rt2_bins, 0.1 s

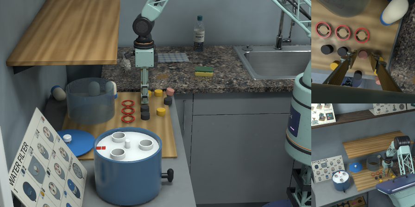R 784 -161 37, 0 0 -100, 0 -100 0, 54. Camera 837 1749 946, -5 -89 -45, -100 5 0

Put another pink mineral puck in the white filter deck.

0 128 128 128 128 128 128 222
